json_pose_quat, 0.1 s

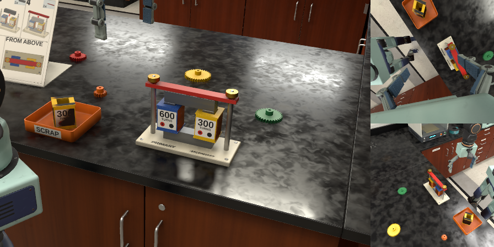R 414 79 315, 1 -1 -100, 98 20 0, 138. Base. Camera -178 -747 649, 60 64 -48, 74 -67 5
{"arm": {"position": [0.414, 0.079, 0.315], "rotation": [0.004, 0.632, 0.775, -0.001], "gripper": 0.138}, "base": [0.000, 0.000, 0.000]}

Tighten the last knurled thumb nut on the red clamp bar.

{"done": true}
